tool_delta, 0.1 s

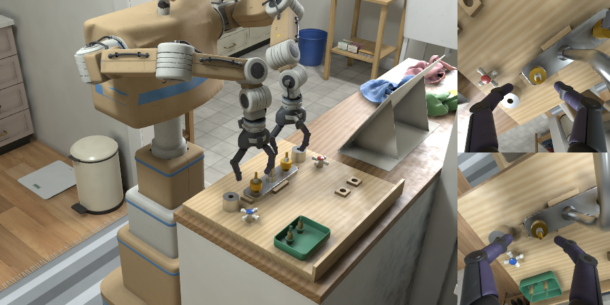R 73 853 1277, 0 100 0, 92 0 39, 71, tips 0 -44 146, 0 43 147. L 186 853 1410, 0 100 -1, -96 0 -27, 70, tips 0 43 146, 0 -43 147. Base. Camera 960, 0 52 85, 100 0 0

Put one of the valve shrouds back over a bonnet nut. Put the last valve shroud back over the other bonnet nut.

R489463482500500517501t500500500i500501500 L473472482500499510501t500500500i500499500 B500500500
